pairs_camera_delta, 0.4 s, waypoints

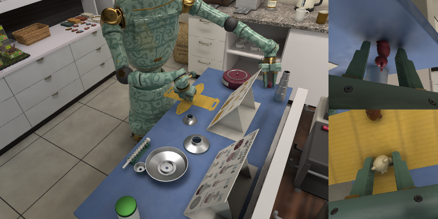R 133 -59 1320, 28 46 85, 86 28 -43, 27. L 608 -143 1374, 5 99 13, 100 -4 -3, 39. Base. Camera 1486, -6 -77 -64

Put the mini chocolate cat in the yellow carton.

R: position x=+0 y=+1 z=+1 rotation rx=-0.2 ry=+0.0 rz=+0.1 grip=+16 | L: position x=+0 y=+0 z=+0 grip=-6 | base forward=+0 left=+0 turn_left=+0.0
